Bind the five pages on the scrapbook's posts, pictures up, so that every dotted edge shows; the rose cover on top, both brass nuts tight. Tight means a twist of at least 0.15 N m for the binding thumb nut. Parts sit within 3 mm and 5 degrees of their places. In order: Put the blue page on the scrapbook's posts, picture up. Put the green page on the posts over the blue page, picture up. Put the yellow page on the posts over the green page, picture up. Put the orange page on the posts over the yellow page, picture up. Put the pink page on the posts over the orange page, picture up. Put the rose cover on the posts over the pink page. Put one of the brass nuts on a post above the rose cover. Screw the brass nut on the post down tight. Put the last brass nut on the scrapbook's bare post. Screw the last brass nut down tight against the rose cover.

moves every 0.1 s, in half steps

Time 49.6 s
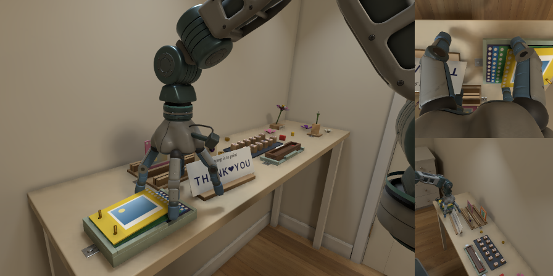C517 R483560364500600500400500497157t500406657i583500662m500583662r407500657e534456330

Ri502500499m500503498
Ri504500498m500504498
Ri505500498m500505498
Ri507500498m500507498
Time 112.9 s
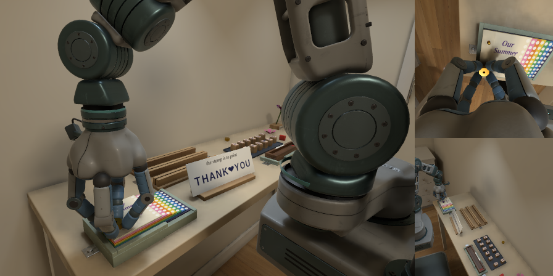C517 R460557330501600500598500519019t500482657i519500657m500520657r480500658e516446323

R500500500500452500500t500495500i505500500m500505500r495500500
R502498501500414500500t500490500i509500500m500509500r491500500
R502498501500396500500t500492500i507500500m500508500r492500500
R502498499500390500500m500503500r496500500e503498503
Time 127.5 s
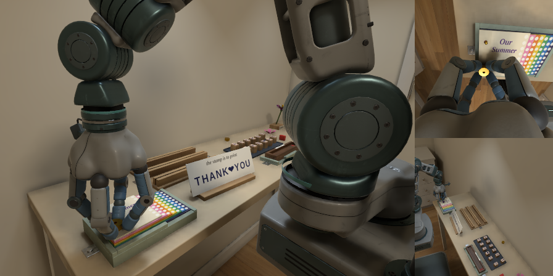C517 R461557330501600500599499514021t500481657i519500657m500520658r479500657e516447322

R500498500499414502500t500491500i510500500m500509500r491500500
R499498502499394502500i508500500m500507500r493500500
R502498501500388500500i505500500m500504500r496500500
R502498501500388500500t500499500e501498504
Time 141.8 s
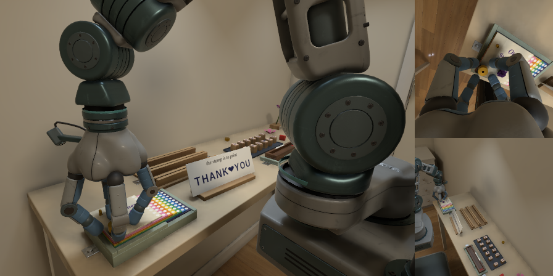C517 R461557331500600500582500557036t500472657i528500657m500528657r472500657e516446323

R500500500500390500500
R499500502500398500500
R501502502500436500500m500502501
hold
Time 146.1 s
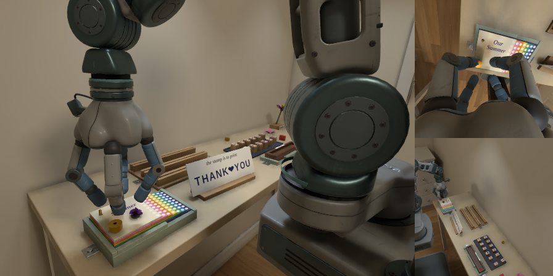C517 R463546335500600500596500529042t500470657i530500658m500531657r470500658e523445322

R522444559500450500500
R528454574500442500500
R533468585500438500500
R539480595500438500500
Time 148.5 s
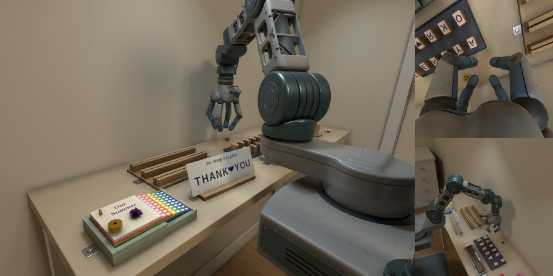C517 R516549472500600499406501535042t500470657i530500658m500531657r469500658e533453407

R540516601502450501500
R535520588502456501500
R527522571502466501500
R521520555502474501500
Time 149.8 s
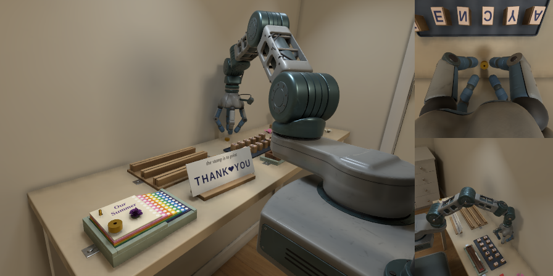C517 R524559495500600500400500497039t500471657i528500657m500529656r472500657e538468429

R491532504t500505498i492500497m500492497r508500497
R493528502502500501500t500508497i488500495m500488495r512500495
R496522501t500499501i501500501m500502501r499500501
R500518500t500501500i497500500m500498500r503500500
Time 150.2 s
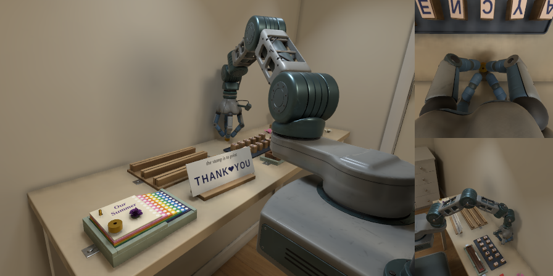C517 R522565495500600500400500497024t500477655i518500653m500520653r481500653e537470431

R502516501t500496502i506500503m500506503r494500503
R500514500t500502500i498500500m500497500r502500500
R500512500t500498502i507500503m500505503r493500503
Ri506500502r494500502
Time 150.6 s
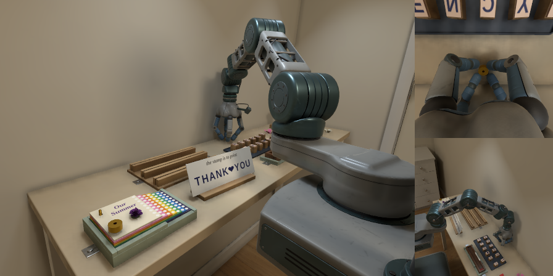C517 R522568495500600500400500497029t500475656i521500656m500523655r478500656e537472432

hold
hold
Rt500499500
Rt500505500i496500500m500496500r505500500
Rm500495500
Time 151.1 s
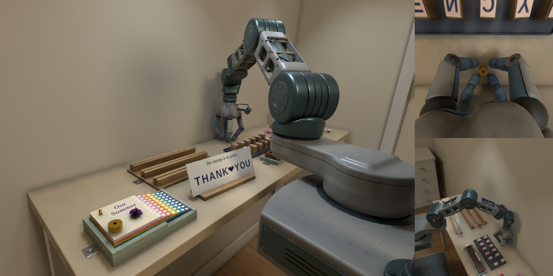C517 R523568495500600500400500497034t500474657i526500657m500526657r473500657e537472432

Ri495500500
Rt500505500i495500500m500495500r505500500
Rt500505500i495500500m500495500r505500500
Rt500505500i495500500m500495500r505500500
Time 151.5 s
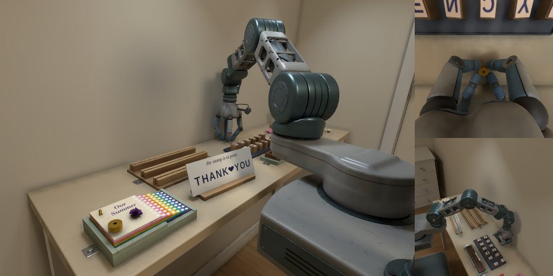C517 R523568495500600500400500497021t500480658i520500657m500520658r479500658e537472432

Rt500501500i495500500m500499500r502500500
Rt500503498i497500498m500496498r504500498
Rt500507496i490500495m500489495r511500495
Rt500512494i484500491m500483491r518500491
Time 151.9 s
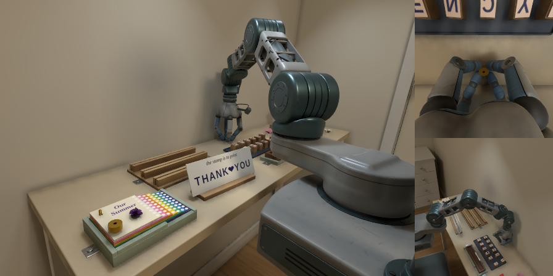C517 R523568495500600500400500497020t500481657i519500658m500520658r480500658e537472432

Rt500512494i483500491m500481490r519500490
hold
Rr517500491
hold
hold
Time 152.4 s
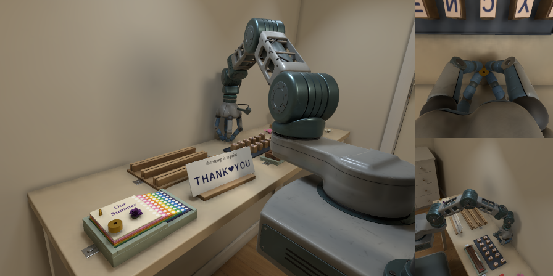C517 R523568495500600500400500497017t500483657i517500657m500518657r482500657e537472432

R503490497
R506476491500498500500
R503466480500494500500
R497460470500488500500
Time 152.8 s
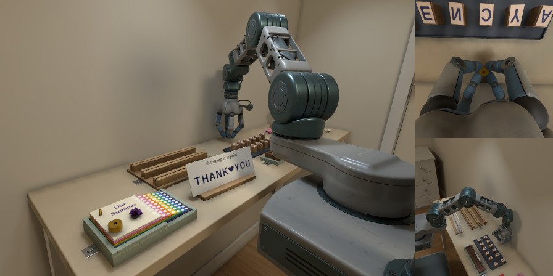C517 R523563492500600500400500494017t500483657i517500657m500518657r482500657e538468429

R489454456500478500500
R482452442500470500500
R472454426498462499500
R463462414498452499500
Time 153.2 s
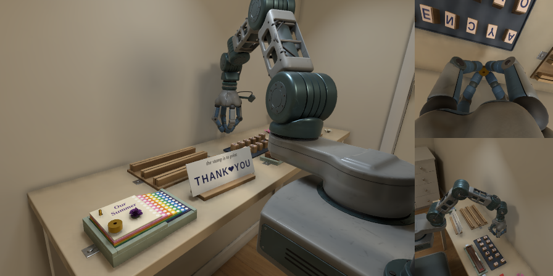C517 R519553479500600501405500470017t500483657i517500657m500518657r482500657e537458418

R453470403498446499500e479458422
R449478396498442499500
R446486391498440499500
R448492391498438499500
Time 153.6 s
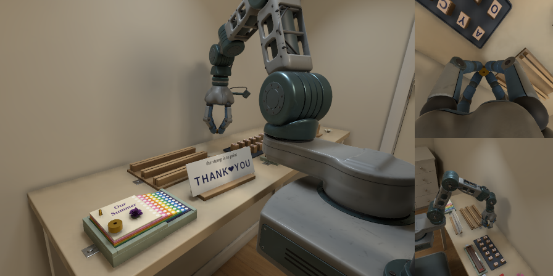C517 R508549456500600500426500432017t500483657i517500657m500518657r482500657e533449400

R446492391498438499500
R444492390498438499500
R446494391498438499500
R446494391498440499500
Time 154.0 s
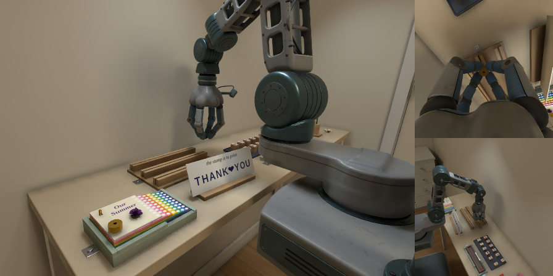C517 R496548433500600500465500406017t500483657i517500657m500518657r482500657e532445385

R446494391498440499500
R446492391498438499500
R446492391498438499500e498496444
R446494391500438500500e495498449
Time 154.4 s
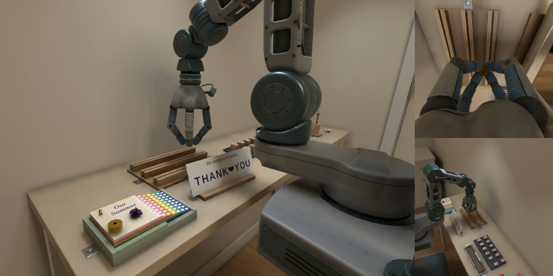C517 R484546409501600500510500401017t500483657i517500657m500518657r482500657e532443372

R446494391500440500500e495498457
R446492391498440501500e493498465
R446494391498438501500
R446494391498438499500
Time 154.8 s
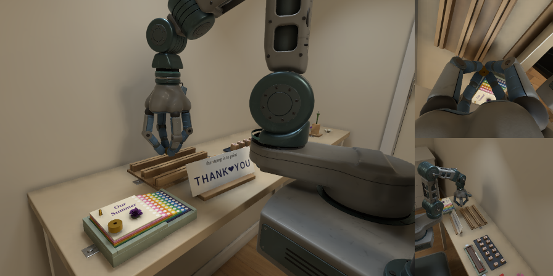C517 R472545385500600500554500416017t500483657i517500657m500518657r482500657e531443364

R446492391500440500500
R446492391499440502500
R446494391498438501500
R447496393498440499500
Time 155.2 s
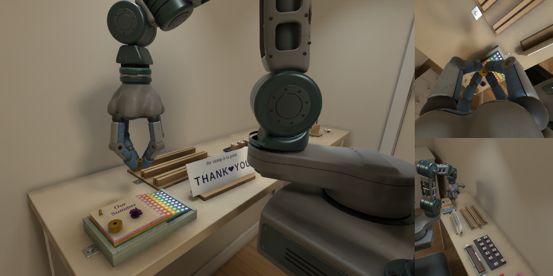C517 R461543362501600500586499448017t500483657i517500657m500518657r482500657e525443358

R451500402500446500500
R457504412499452502500t500510496
R466508431498460501500
R472510447498470501500
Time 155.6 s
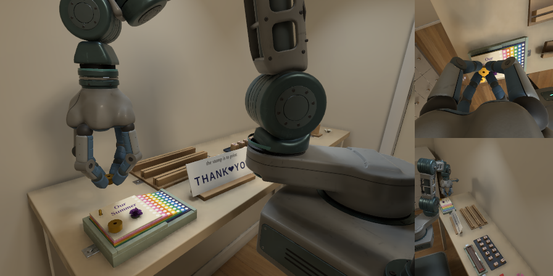C517 R452545345501600500598499479017t500483657i517500657m500518657r482500657e516445352

R482512464499480502500
R491514479500488500500
R496510491
R497504497499498502500
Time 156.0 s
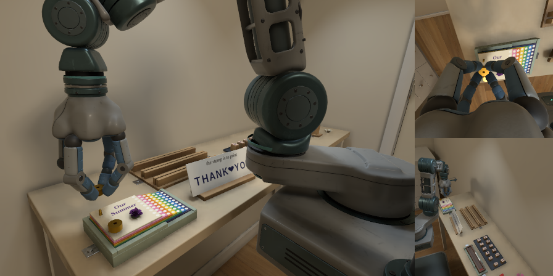C517 R450547340501600500599499487017t500483657i517500657m500518657r482500657e512446350

hold
hold
hold
R501510502
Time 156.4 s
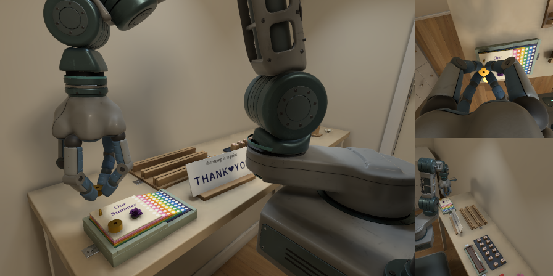C517 R450547340500600500599500488017t500483657i517500657m500518657r482500657e512446350

R501520502
R499524504
R499524502
R501522502
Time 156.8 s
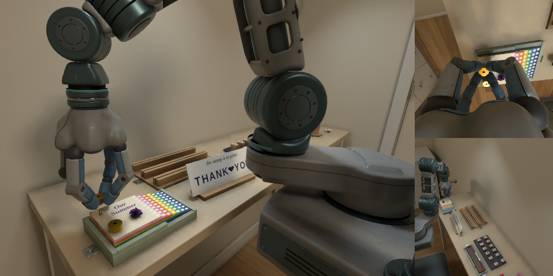C517 R450552341500600500599500488017t500483657i517500657m500518657r482500657e510446350

R500516500
R500508500
hold
hold
hold
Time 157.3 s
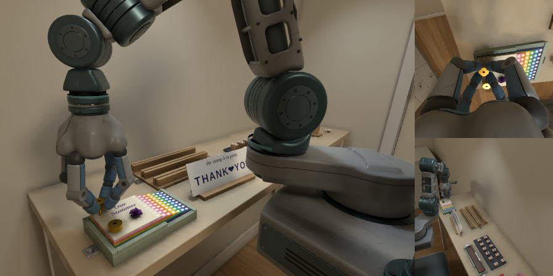C517 R450554341500600500599500488017t500483657i517500657m500518657r482500657e508447350

R499502502
R500504500498500499500
R500506500
R500508500
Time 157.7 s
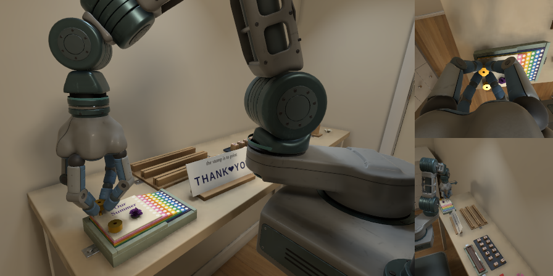C517 R450555341500600499599500488017t500483657i517500657m500518657r482500657e508447350

R502508501
R502508501
R500506500
R500506500
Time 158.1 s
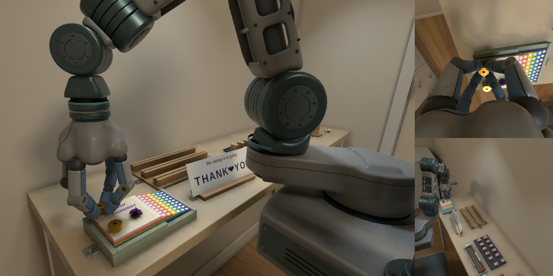C517 R450557341500600499599500488017t500482657i517500657m500518657r482500657e507447350

R500506500
R499506502
hold
R500500500
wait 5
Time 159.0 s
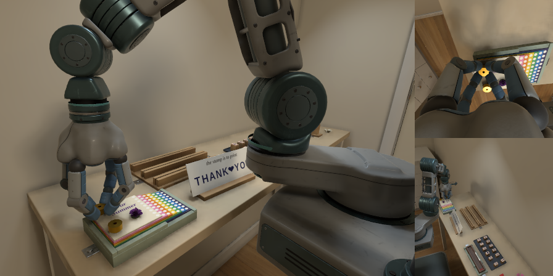C517 R450557341500600499599500488016t500482657i517500657m500518657r482500657e506448350

R501500502500544500500
R501500502500588500500
R502500501501608498500
R502500501501610498500
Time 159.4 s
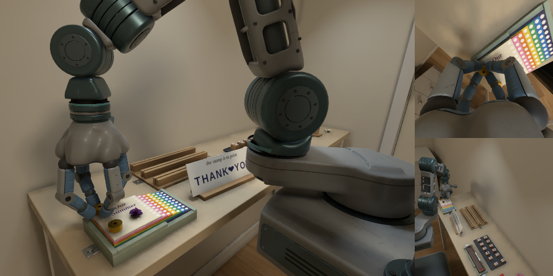C517 R450557341500600499574500432016t500482657i517500657m500518657r482500657e507447348

R502500501501612498500
R502500501501612498500
R502500501501610498500
R502500501501610498500
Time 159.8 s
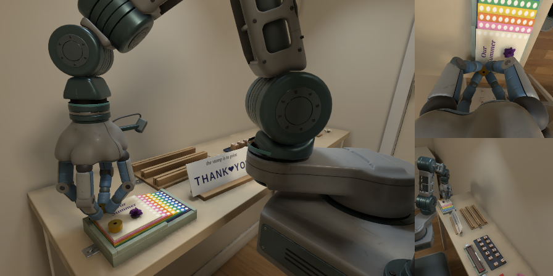C517 R450557341500600499501499400016t500483657i517500657m500518657r482500657e507447345

R502500501500610500500e500500477
R502500501500610500500t500511494m500483491r518500490
R502500501501612498500
R499500502501612498500
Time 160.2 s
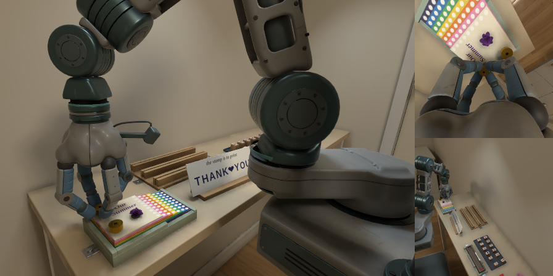C517 R450557341500600499427500432016t500483657i517500657m500518657r482500657e507447341

R499500502500610500500
R500500500500610500500
R500500500500610500500
R500500500500612500500
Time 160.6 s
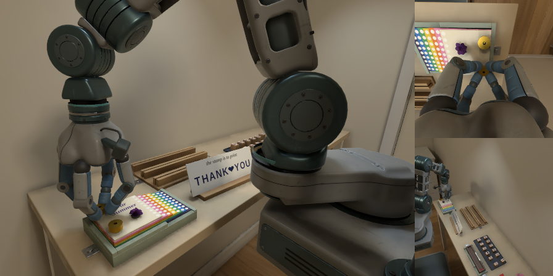C517 R450557341500600500400500507016t500483657i517500657m500518657r482500657e507447338

R500500500500612500500
R500500500500610500500
R499500502500610500500
R499500502500610500500
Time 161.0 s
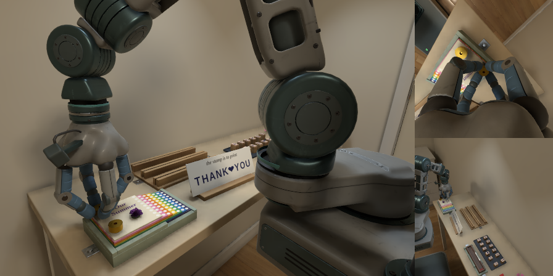C517 R450557341500600500437500578016t500483657i517500657m500518657r482500657e507447335

R499500502500610500500e499504481
R499500502500610500500
R500500500500612500500
R499500502500612500500
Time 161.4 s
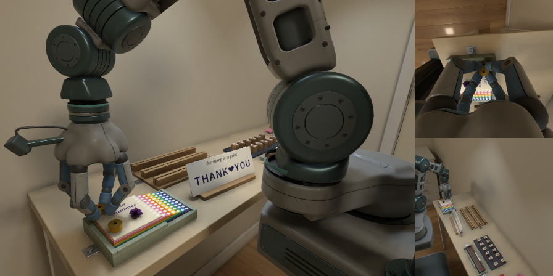C517 R450557341500600500514500599016t500483657i517500657m500518657r482500657e507448331

R499500502500610500500
R499500502500610500500
R499500502500610500500
R499500502500610500500
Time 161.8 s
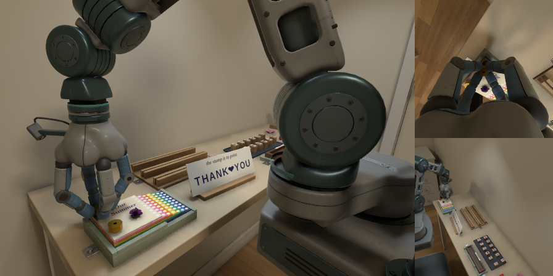C517 R450557341500600500582500558016t500483657i517500657m500518657r482500657e507449330

R501500502500612500500
R502500501502604501500
R500500500502566501500
hold
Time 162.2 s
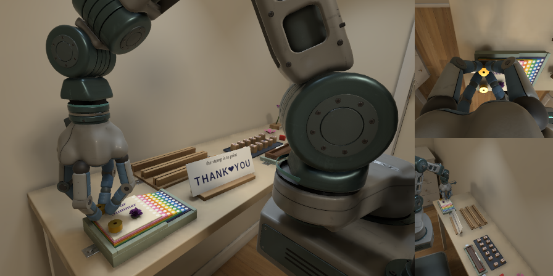C517 R450557341500600500600500501016t500483657i517500657m500518657r482500657e507449328

hold
hold
R499500502500498500500t500505498i492500496m500491496r509500496
R499500502500496500500t500501500i499500500m500499500r499500500
R499500502500496500500t500498500i502500500m500502500r498500500
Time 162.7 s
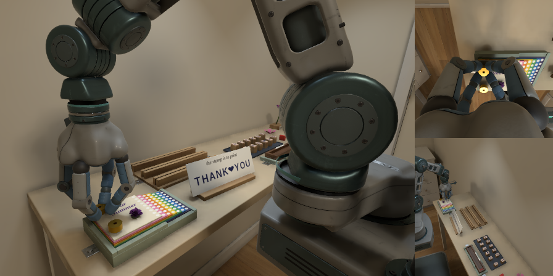C517 R450557341500600500600500502018t500482657i518500657m500519657r481500657e507449328

R500500500500488500500t500496500i504500500m500504500r496500500
R500500500500452500500t500492500i508500500m500508500r493500500
R500498500500414500500t500492500i508500500m500509500r492500500
R502498501500396500500m500505500r495500500
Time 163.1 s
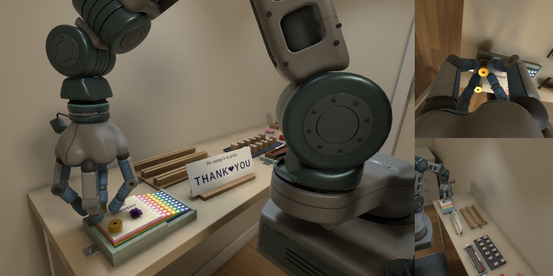C517 R450557341500600500593500536032t500475657i524500657m500525657r475500657e507449329

R502498501500390500500t500498500e501498504
R500498500500388500500
R501498498500390500500
R500498500500390500500
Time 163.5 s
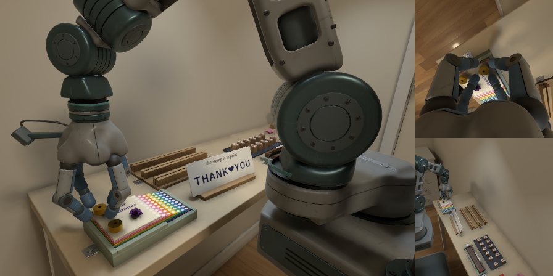C517 R450557341500600500538500592036t500473657i527500657m500528657r472500657e507448330

R500498500500390500500
R500500500500390500500
R502500501500390500500
R500500500500390500500
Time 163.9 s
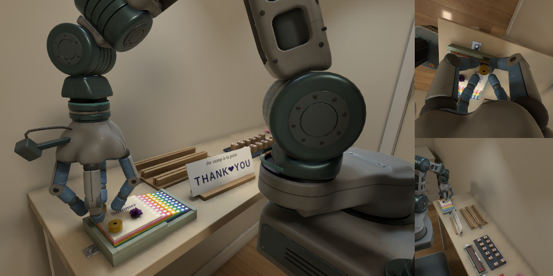C517 R450556341499600500458500591036t500473657i527500657m500528657r472500657e507447333

R500500500501390498500
R500500500501390498500
R500500500500390500500e500500508
R502500501500390500500
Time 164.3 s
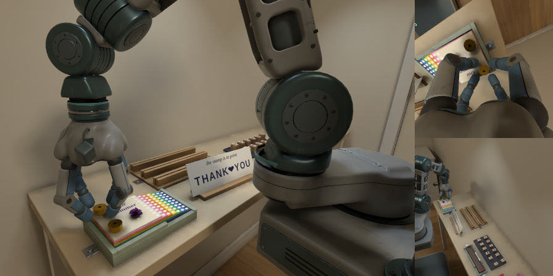C517 R450556341500600500405500532036t500473657i527500657m500528657r472500657e507447336

R500498500500390500500
R499498502500390500500
R499500502500390500500
R500500500501390498500
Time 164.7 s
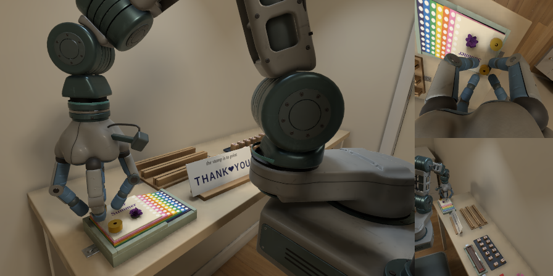C517 R450556341500600500412500452036t500473657i527500657m500528657r472500657e507447339

R500500500501390498500
R500500500500390500500
R502500501500390500500
R502500501500390500500
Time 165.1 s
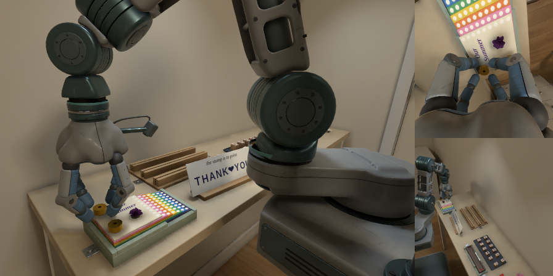C517 R450556341500600500465500406036t500473657i527500657m500528657r472500657e507447343

R500500500500390500500e501500511
R500500500500390500500
R501500498500390500500
R500502500498390499500
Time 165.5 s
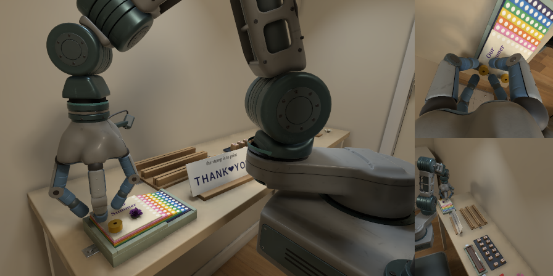C517 R450556341500600501553501415036t500473657i527500657m500528657r472500657e507447346

R500502500498390499500t500504500i496500500m500495500r505500500
R500502500500390500500
R500502500500398500500t500504500m500495500
R500502500500436500500t500505500i496500500m500495500r505500500
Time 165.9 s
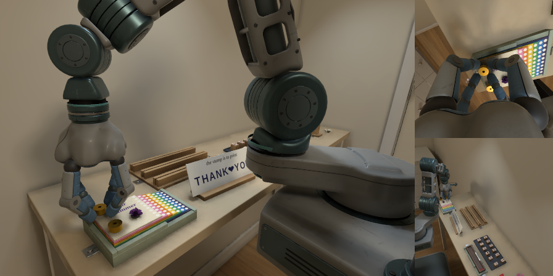C517 R450557341500600500598500479028t500476657i524500657m500523657r477500657e506448349

R499500502499480502500i496500500m500495500r505500500
Rt500505500i496500500m500495500r505500500
R502498501500512500500t500505500i496500500m500495500r505500500
R500500500500548500500t500505500i496500500m500499500r500500499
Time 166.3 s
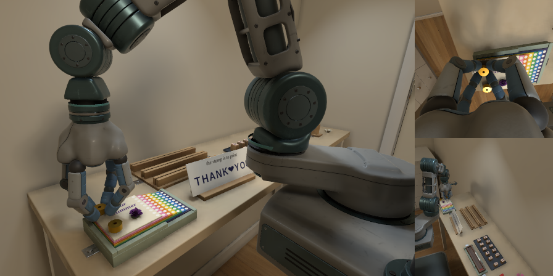C517 R450557341500600500599500487020t500481658i520500657m500519658r480500658e507448350

R500500500500588500500t500499500i496500501e499498481
R502500501500606500500t500503498i498500499m500495498r505500498
R502502499500610500500t500507496i492500496m500487494r513500495
R500500500500612500500t500513494i486500492m500481491r519500492
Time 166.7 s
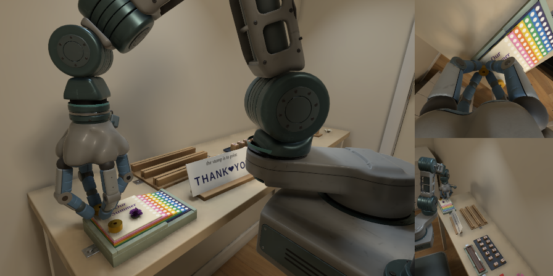C517 R450557341500600500565500424018t500482657i518500657m500518658r481500657e507447346

R500500500500612500500t500514493i483500490m500480489r520500490
R500500500500610500500t500513494
R500500500500610500500r518500491
R500500500500612500500t500512494i484500491
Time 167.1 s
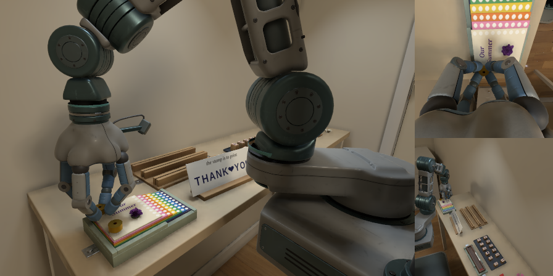C517 R450557341500600500489500401016t500483657i517500657m500518658r482500657e507447343

R500498500500612500500m500481490
R499500502498610499500e499500479
R499500502498610499500
R500498500501612498500
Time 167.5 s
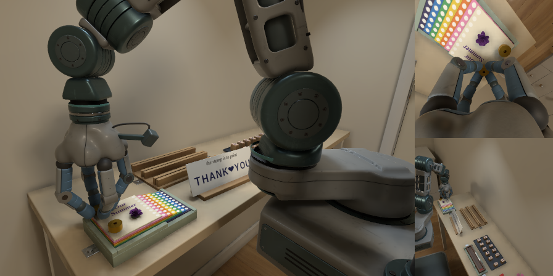C517 R450557341500600500419500441016t500483657i517500657m500518658r482500657e507447339

R500500500501612498500
R502500501500612500500
R501498502500610500500
R501500502500610500500
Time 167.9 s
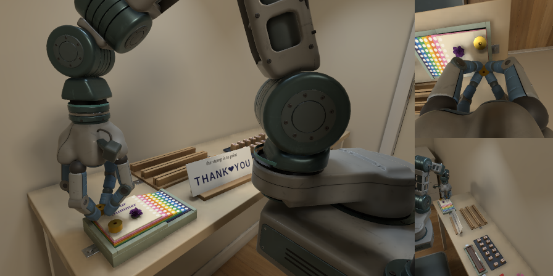C517 R450557341500600500402500519016t500483657i517500657m500518658r483500657e507447336

R500500500500612500500
R502498501500612500500
R501500502500610500500
R501500502500610500500
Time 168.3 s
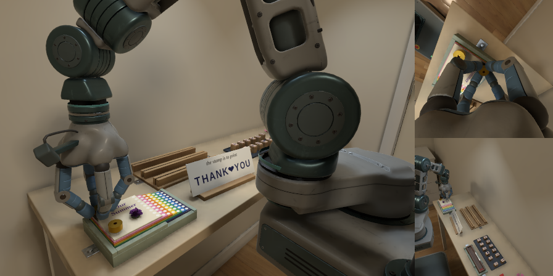C517 R450557341500600500447500585016t500483657i517500657m500517658r483500657e507448334

R501498502500612500500
R501500502500612500500
R501500502500612500500
R502500501500612500500
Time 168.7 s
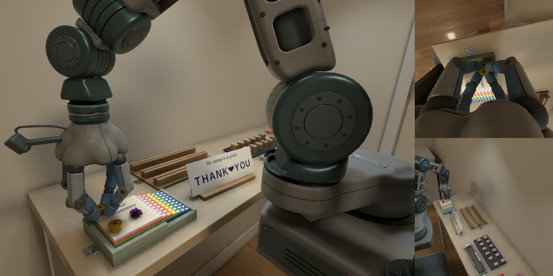C517 R450557341500600500527500596016t500483657i517500657m500517658r483500657e507448331

R502500501500610500500
R501498502502610501500
R501500502502612501500
R502500501500612500500
